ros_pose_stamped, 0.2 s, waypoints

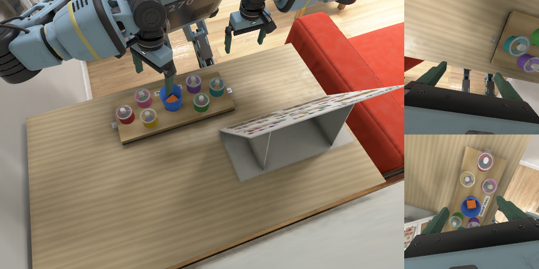R 344 -254 189, 6 -16 -99, -93 -36 0, 110. L 319 79 141, -1 0 -100, -16 -99 0, 110. Base. Camera 784 -329 732, -37 19 -91, 48 88 -1
right_pose: {position: {x: 0.3435, y: -0.2542, z: 0.1895}, orientation: {x: 0.822, y: -0.562, z: 0.070, w: 0.050}}
right_gripper: {position: 0.1098}
left_pose: {position: {x: 0.3189, y: 0.0788, z: 0.1411}, orientation: {x: 0.997, y: -0.079, z: -0.005, w: 0.000}}
left_gripper: {position: 0.1095}
base: {forward: 0.0000, left: 0.0000, turn_left: 0.000}

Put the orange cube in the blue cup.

finished: true
